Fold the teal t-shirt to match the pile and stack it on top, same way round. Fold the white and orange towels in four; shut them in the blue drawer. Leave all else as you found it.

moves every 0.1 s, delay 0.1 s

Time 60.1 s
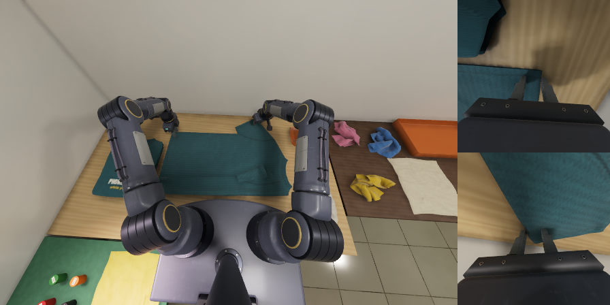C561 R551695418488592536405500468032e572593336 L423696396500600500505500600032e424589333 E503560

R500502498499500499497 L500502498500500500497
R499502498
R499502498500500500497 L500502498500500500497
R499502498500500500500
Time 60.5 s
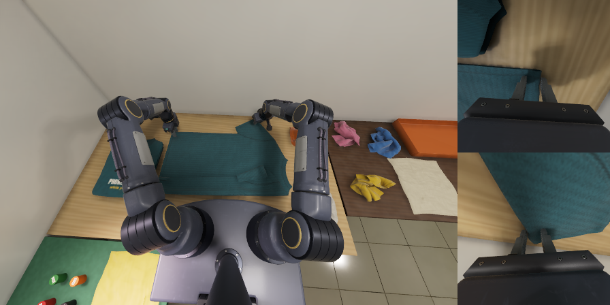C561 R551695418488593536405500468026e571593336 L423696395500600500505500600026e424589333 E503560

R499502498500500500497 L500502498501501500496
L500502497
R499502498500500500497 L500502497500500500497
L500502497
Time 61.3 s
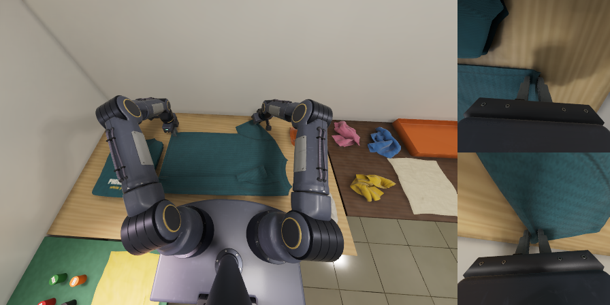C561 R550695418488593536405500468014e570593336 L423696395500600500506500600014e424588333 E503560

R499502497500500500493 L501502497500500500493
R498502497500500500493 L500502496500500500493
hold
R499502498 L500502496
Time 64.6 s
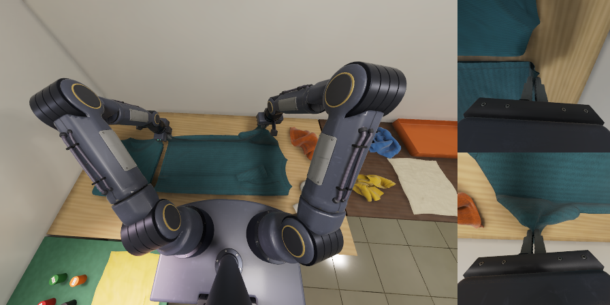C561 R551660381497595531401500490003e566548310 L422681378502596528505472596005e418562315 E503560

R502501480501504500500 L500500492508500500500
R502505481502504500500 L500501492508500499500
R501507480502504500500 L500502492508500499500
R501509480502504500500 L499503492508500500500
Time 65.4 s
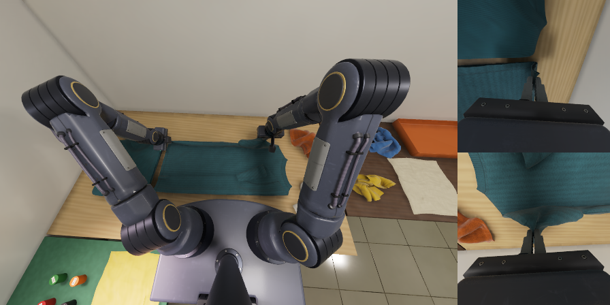C561 R552665366500594535400500501003e558543304 L422683373503587549505451587005e419560313 E503560

R501512482502504500500 L500503493508500500500
R502512483502504500500 L500503493507500500500
R501511483502503499500 L500503493506500499500
R501511483501502499500 L500503494506500499500
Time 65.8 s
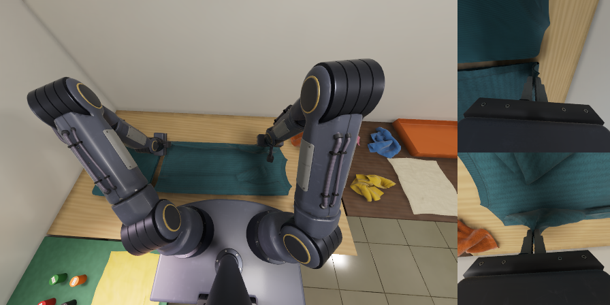C561 R552670358502592538400500506003e550544305 L421685370503582558505442581005e419561315 E503560

R501511483501502500500 L500503494506500500500
R501512483502503500500 L500503494505500500500
R501512483502503500500 L501502493505500500500
R501512484502502500500 L500502493505500500500
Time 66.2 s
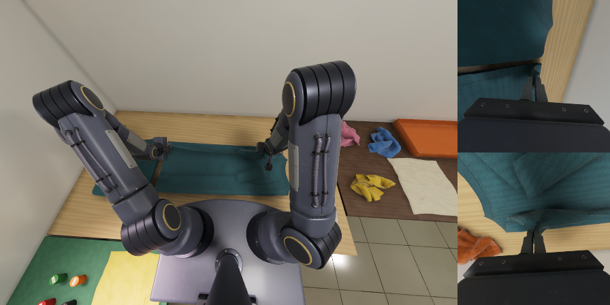C561 R552675352504592540400500510003e542547306 L421686368504577564504436577005e417564316 E503560

R501513484501502500500 L500502494506500500500
R501514484501503500500 L500503495506500500500
R501513485502503500500 L500503494505500500500
R501513485502503500500e479517508 L501503494505500499500
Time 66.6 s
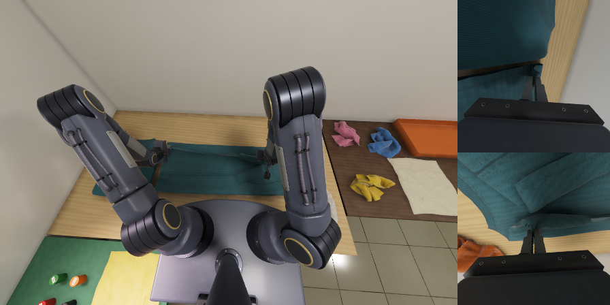C561 R553681345506591542401500513003e535552309 L421688366504571570504430571005e415568318 E503560

R501513486 L501502495505500499500
R501508491501501500500
R501503496 L501500498
hold
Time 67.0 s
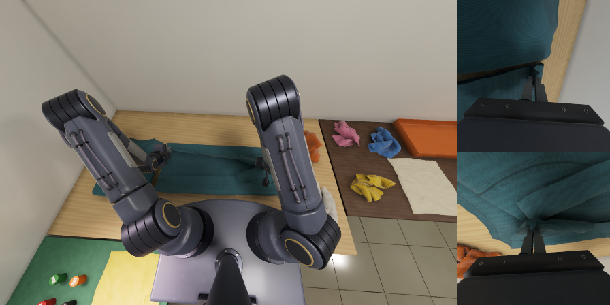C561 R553686340507590543401500516003e528558312 L421689364505567574503426567005e413572319 E503560

L500499499
hold
hold
hold
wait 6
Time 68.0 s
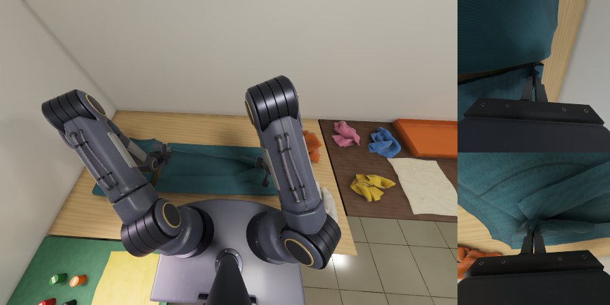C561 R553686340507590543401500516003e528558313 L421689364505567574503426567005e413572319 E503560

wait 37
R500503495 L501500496
R500506491 L500501493
R500508490 L500501492
R500507491 L500500493
R500506492 L501500494
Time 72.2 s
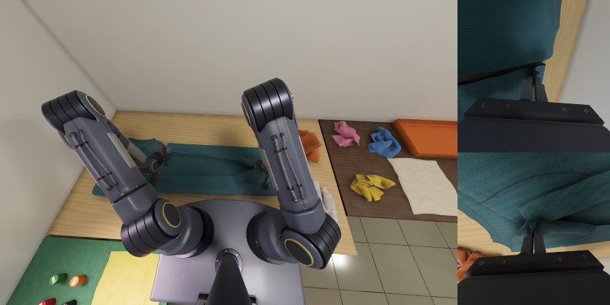C561 R553688338507590543401500516003e526561314 L421690362504567574503426567005e412572318 E503560

R500505492 L501500495
R500503494 L501499495
R501502495500500500514 L500499496501500500510
R501501496 L500498497
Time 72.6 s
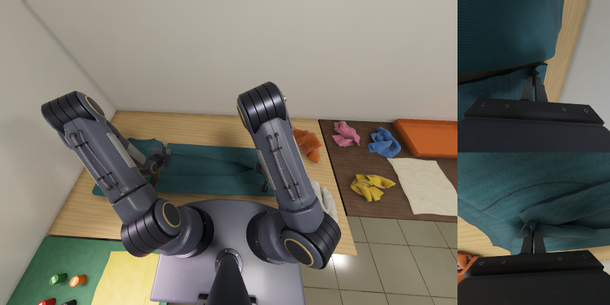C561 R552690335507590544401500516003e524564315 L421690360505567574503426567005e411573318 E503560

R501500497500500500532 L501498498500500501525
L501498498
L501498498500500500500
R500500498 L500498498
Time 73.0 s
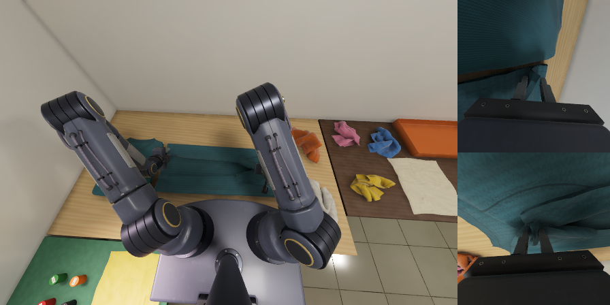C561 R552691334507590543401500516029e524564315 L421690359504567574504426567030e411572318 E503560

R500499498 L500499497
R501497497499500500500 L500499494
R501495496497500500500 L501498490
R500492494497500501500 L500497487
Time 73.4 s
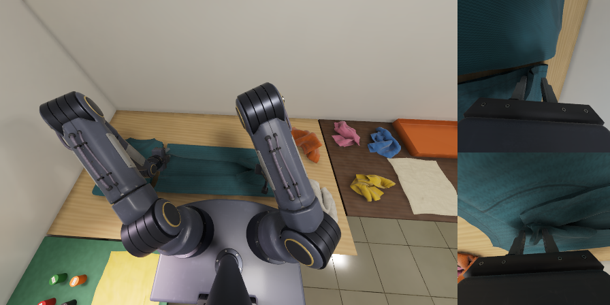C561 R552690334507590543401500516035e524563315 L421689358504567574504426567030e411572318 E503560

R500489493497500501500 L499497484
R501487494497500501500 L499497483
R501486496497500501500 L500496483
R501485498496502501500 L500493484496500500500
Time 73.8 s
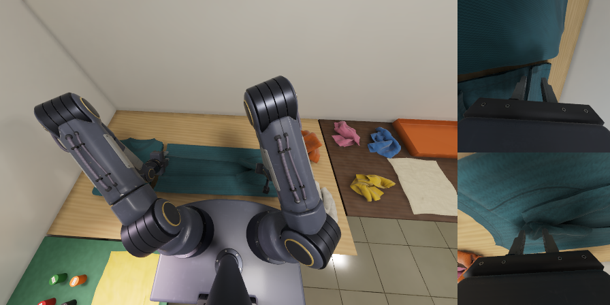C561 R552686332506592539401500516035e528557312 L420689353504567574503426567030e409572316 E503560

R501485499494503501500 L500491484492500501503
R502483500494503502500 L500486484490500501500
R502482500494503502503 L500483485489500501505
R502482499494503502500 L500481487489500501500
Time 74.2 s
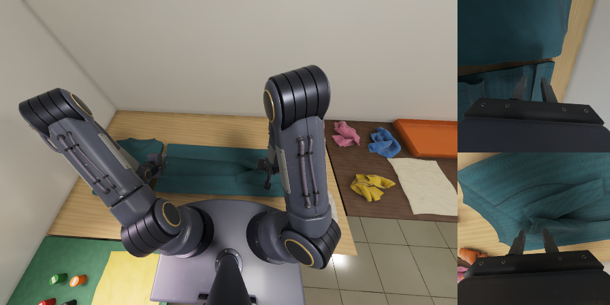C561 R553680331506595532402499519035e537547305 L420685346504573568504432573030e411564312 E503560

R502483500494503502500 L500481489490500501504
R502483502494504502500 L500482490489500500500
R502483503494505502500 L501483492489500500500
R502483505495506502500 L500482494489501501500
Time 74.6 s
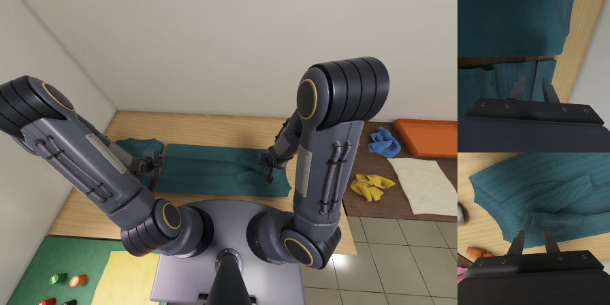C561 R553673332504597523403499524038e548540299 L420678341503583556504444583036e416551302 E503560

R502484507495506502500 L501482494489501501500
R502484509494506502500 L500482494489500501503
R502483512494506502503 L500483494489499501504
R503483514495507502500 L499482495489500501500
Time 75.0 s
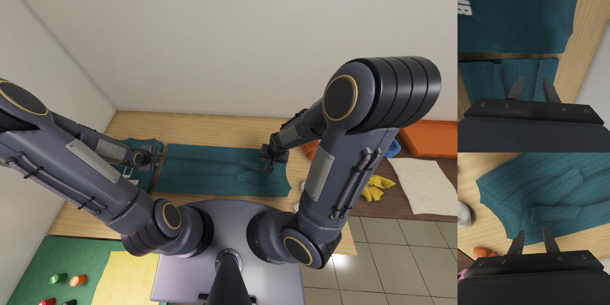C561 R554666335503599515405498532038e556537294 L420671339503591542505458591039e418543290 E503560

R502484515495506502500 L499481495489500501500
R502484517495506501500 L500481495489500500500
R503484519495506501500 L502480497489500500500
R503484520495506502500 L501480498489500500500
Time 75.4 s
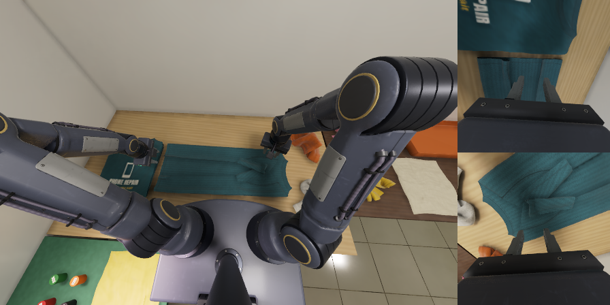C561 R554659342502600507409499541041e560536293 L419663338501596527505473596040e415541279 E503560

R503486518495505502500 L501481498490500501503
R502491511497503501500 L501488498
R501496504 L501495499498501500500
hold
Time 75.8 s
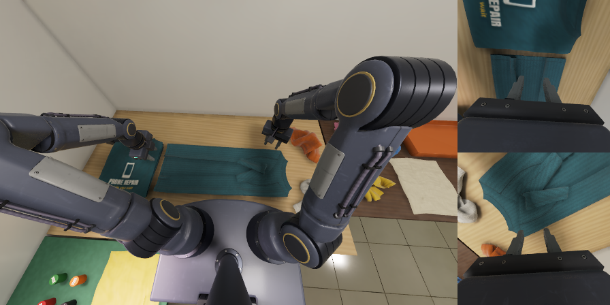C561 R555654349500600500412500547041e561538295 L419656337500599514505486599040e416540276 E503560

R500499499500500500500 L500500499500500500503
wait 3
L501499499
L502499500 B500500501
L503499501 B500500503
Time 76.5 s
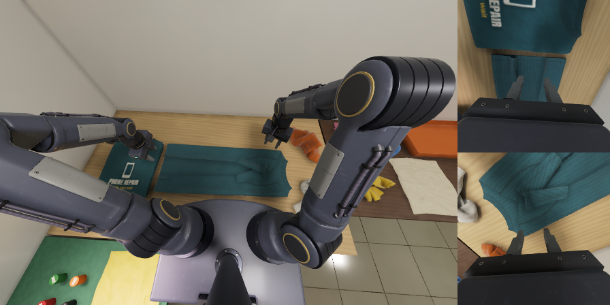C561 R555653349500600500412500547041e561538296 L419656337501599514506486599043e416540276 E503560

L504499502500501500500 B499500504
L504499503 B499500506
L505499504500502500500 B499500507
L506500505500502500500 B499500509
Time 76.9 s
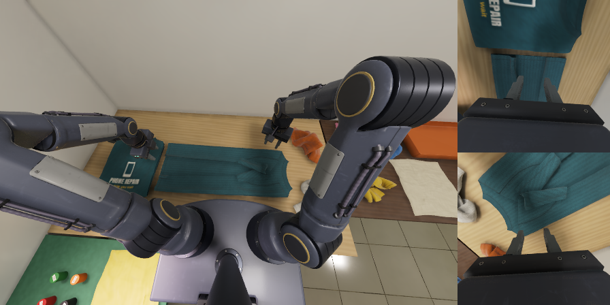C561 R555654349500600500412500547041e561538295 L421656338501599514507486599043e416540277 E503560

L507500507500502500500 B499499509
L508499507500502500500 B499499511
L509499508500503500500 B499500512
L510499509500503500500 B498500514
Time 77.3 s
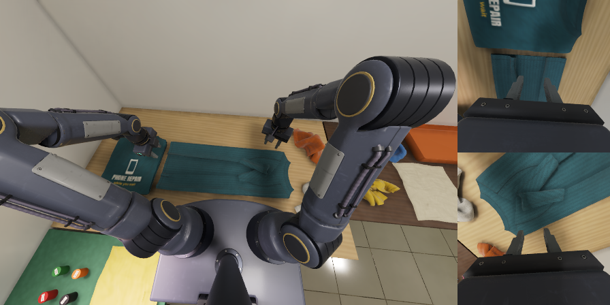C561 R555653349500600500412500547041e561538296 L423656341501599514509486599043e416541280 E503560

L510499509501503500500 B498500515
L511499509501503500500 B498499516
L513499511500503500500 B498499517
L514500512500504500500 B498499518
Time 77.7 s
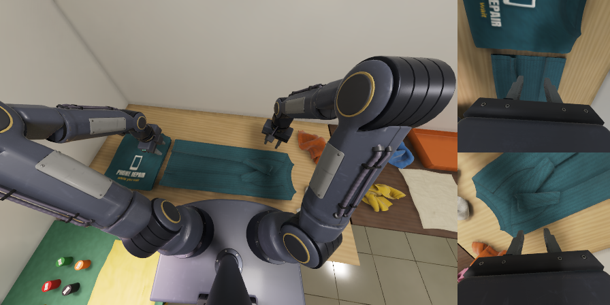C561 R555653349500600500412500547041e561538296 L427656345502599514514486598043e415542283 E503560

L515499512500504500500 B497500519
L515499511500504500500 B497500520
L516499512500504500500 B497499521
L517499513501504500500 B498499522
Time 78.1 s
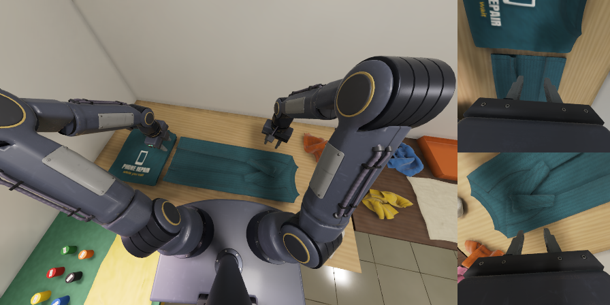C561 R555654349500600500412500547041e561538295 L433656350503599513519486597043e415544288 E503560

L519499513500505500500 B497499522
L518499513500505500500 B497500523
L519499513500505500500 B497499524
L519499513501505500500 B497499524
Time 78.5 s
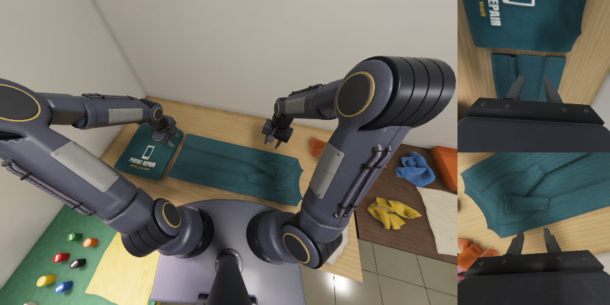C561 R555654349500600500412500547041e560538295 L440656356504599513526486596043e416546294 E503560

L521500513500505500500 B497499525
L522499513500505500500 B497500526
L522499512500505500500 B497499526
L522499512501505500500 B497499526
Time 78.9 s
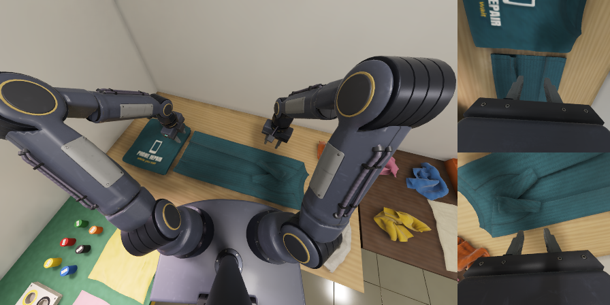C561 R555653349500600500412500547041e560538295 L448656362504599513532486594043e418549300 E503560

L523499512501505500500 B497499526
L523499512500505500500 B497499526
L522500511500505500500 B496499526
L523499511500506500500 B496499526
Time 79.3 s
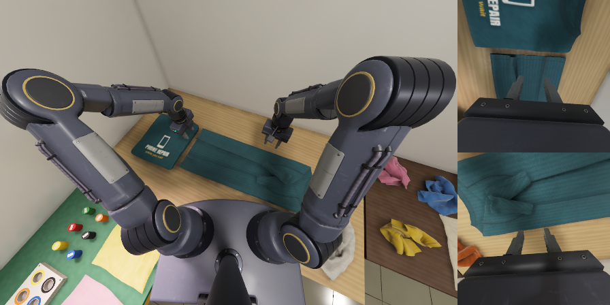C561 R555653349500600500412500547041e561538295 L458656368505599513539486591043e421551306 E503560

L523499509500505500500 B497500525
L523499509500505500500 B497500526
L523500510500505500500 B497499526
L522499509500505499500 B497499525
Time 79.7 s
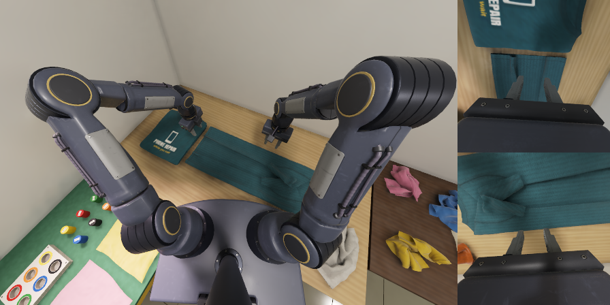C561 R555654349500600500412500547041e560538295 L467656372506599512546486588043e425554312 E503560

L524498508501505499500 B497499525
L522499507501505500500 B497499524
L521499506500505500500 B497499523
L521500506500505500500 B497499522
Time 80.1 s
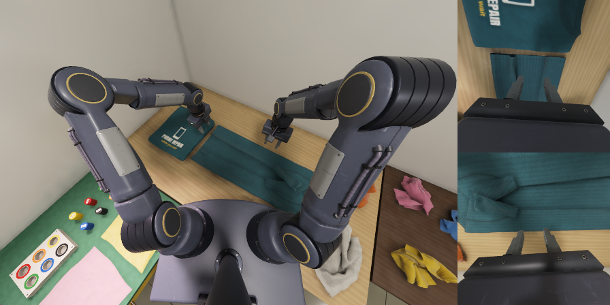C561 R555653349500600500412500547041e561538295 L476656376508599512552486584043e429557317 E503560

L521500506500504500500 B497500522
L519499505500504500500 B498500521
L519499504500504500500 B498500520
L517499504501504500500 B498499519
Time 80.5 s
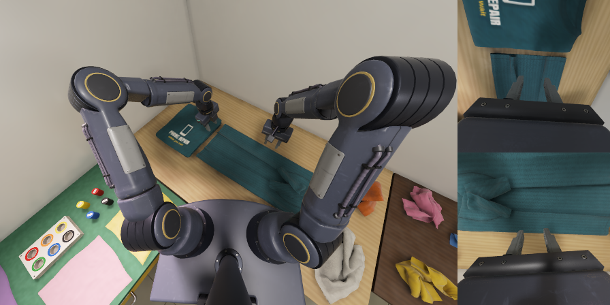C561 R555653349500600500412500547041e560538295 L485656379508599511558486581043e434560322 E503560

L518499503501504500500 B497499518
L516499503500503500500e507508508 B498499517
L515499502500503500500 B498500516
L514500503500503500500 B498500515
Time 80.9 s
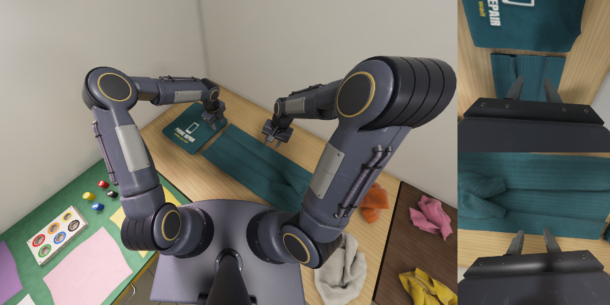C561 R555653349500600500412500547041e560538295 L492656381509599511562486577043e438562325 E503560

L512499502500503500500 B498500513
L512499501500502500500 B499499512
L511499501500502500500 B499499511
L509500501500502500500 B499500510
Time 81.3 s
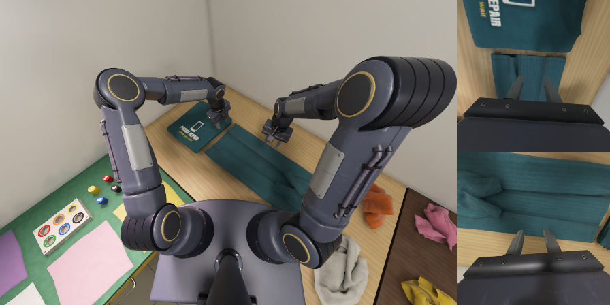C561 R555653349500600500412500547041e561538295 L497656382509599510565486575043e441564327 E503560

L507499500 B499500508
L506499499501501500500 B499500507
L506499500501501500500 B499500505
L504499500500501500500 B499500504
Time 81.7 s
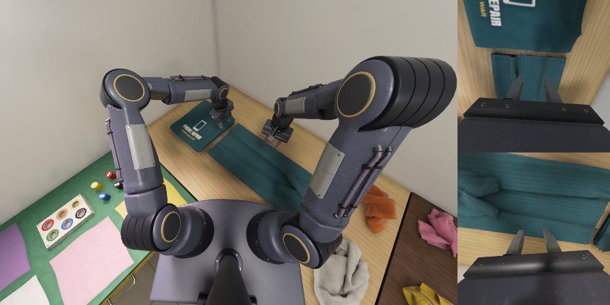C561 R555653349500600500412500547041e561538295 L500656382509599510566486574043e443565328 E503560

L502499500
B500500501
hold
hold
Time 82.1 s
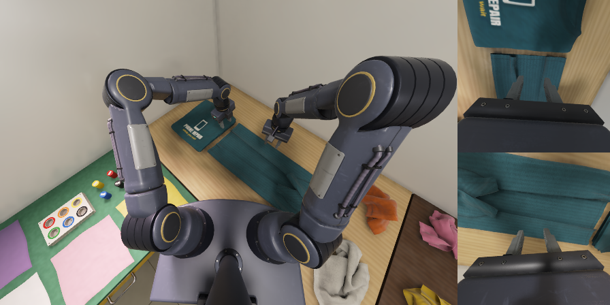C561 R555653349500600500412500547041e560538295 L502656383509599510567486573043e444565328 E503560

R494501513500508501500 L494503493500500501500
R488504526500516502503 L488507487500500503500
R485506532501519502500 L485509485500500503500
R485506532501519502500 L486509485500500503500
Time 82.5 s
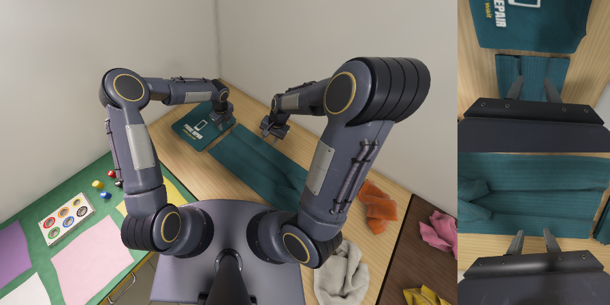C561 R552655356499600500419499559041e558540299 L499658380507599510567488573043e443564327 E503560

R486505531501519502500 L486508484500499504500
R487506529501519502500 L487508486500500504500
R487506528501520502500 L488509486500500504500
R487507528501520502500 L488509487500500503500
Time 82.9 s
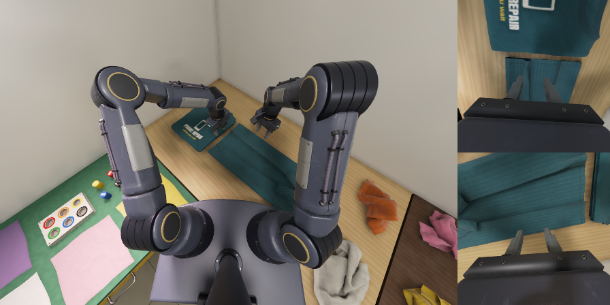C561 R546657369496600502439496579044e552546308 L493662374502599510568491573043e441562325 E503560

R487507527500519502500 L490508488500500503500
R488507525500519502500 L489508489500499503500
R489507524501519502500 L491508490500499504500
R489508523501520502500 L491508490500500504503
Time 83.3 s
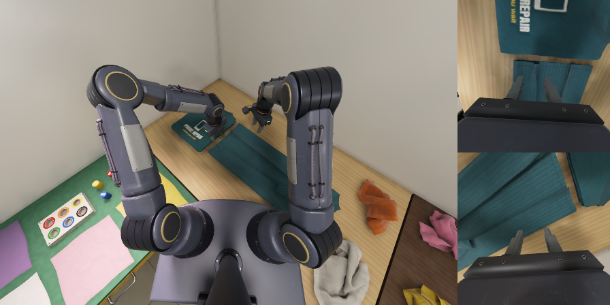C561 R541661380494600503464495593044e546554315 L489666369497599510567494574043e441560324 E503560

R489508521501519502500 L493508491499500503500
R489508520501519502500 L493508492500500503500
R489508519501519502500 L494508493500500504500
R490509518501519502500 L496508494500500504500
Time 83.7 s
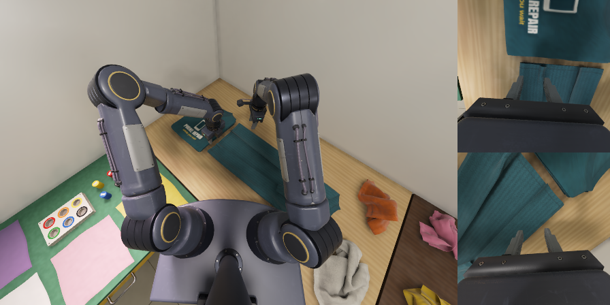C561 R536664389493600505491494599044e541561320 L486669366492599510567498574043e442560324 E503560

R490509517500518502500 L497508496
R490509516500517502500 L497508496
R491509515500516501500 L497507497
R491510515500516502500 L497507497
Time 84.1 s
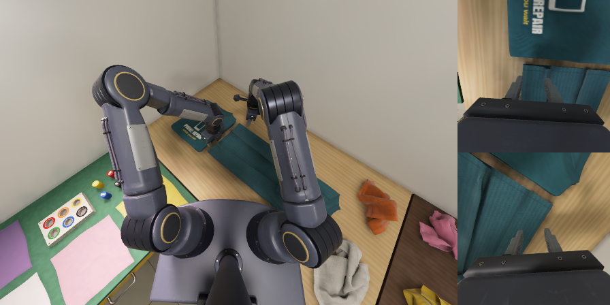C561 R532668396492599507517494598044e537569324 L484673364490599509568500574046e444561325 E503560

R492510514499515502500 L497507497
R492511513499516502500 L498508497
R492511512500516502500 L498508497
R492512512500516502500 L498507497
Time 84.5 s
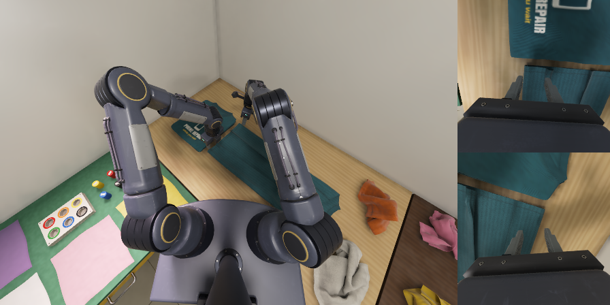C561 R528673402491599507539497592044e535577328 L483676364490599509567500574046e444562326 E503560

R493512511499516502500 L498507498
R494512509499516502500 L499507499
R494512508500516502500 L499507499
R494512507500514502500 L499506498
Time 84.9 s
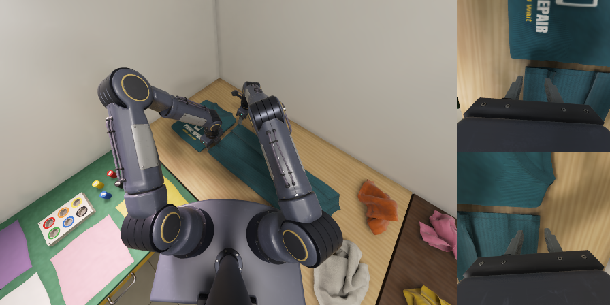C561 R525678407490599508559499581044e533586331 L482680363490599509568500574046e444564327 E503560

R496508504500509501500
L500501499
hold
R501499499500500500500
